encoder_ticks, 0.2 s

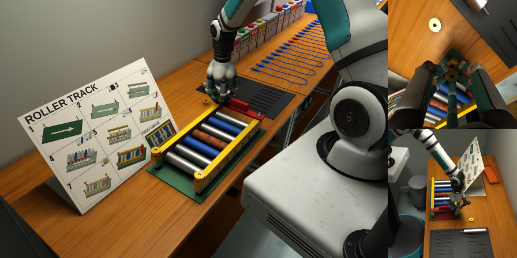R joints 17 40 100 0 41 164, 585 -159 90, 0 0 -100, -100 2 0, 26, tips 0 -22 147, 20 -7 147, 12 17 147, -12 16 147, -21 -6 148. Torso joints 780. Base. Camera -41 501 662, 60 -50 -63, -65 -76 -1
2241,2499,3183,2050,2512,3915,26,0,-22,147,20,-7,147,12,17,147,-12,16,147,-21,-6,148,780,0,0,2048

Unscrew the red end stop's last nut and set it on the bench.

2242,2500,3183,2049,2511,3913,10,0,-18,145,16,-5,145,10,14,145,-10,13,145,-15,-5,145,780,0,0,2048
